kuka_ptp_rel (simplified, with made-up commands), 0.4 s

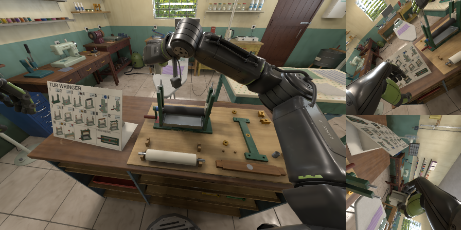R joints 100 27 -72 95 57 -62 -22, 606 -20 363, 83 -17 -53, 22 97 3, 23, tips 15 29 124, 21 66 125, 4 67 125, -13 61 122, -28 63 109. L joints 82 74 -27 119 97 -107 29, 353 330 342, 0 0 -100, -97 26 0, 44, tips 15 -18 124, 21 -76 126, 4 -77 125, -13 -77 122, -28 -79 109. Torso joints 433. Base. Head -8 42. Camera 106 -10 528, 73 -11 -67, -14 -99 0

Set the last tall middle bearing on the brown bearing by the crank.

R: PTP_REL {A1 -4.86, A2 0.71, A3 -2.45, A4 4.30, A5 -8.69, A6 0.42, A7 5.64}
R: GRIP(7.4)
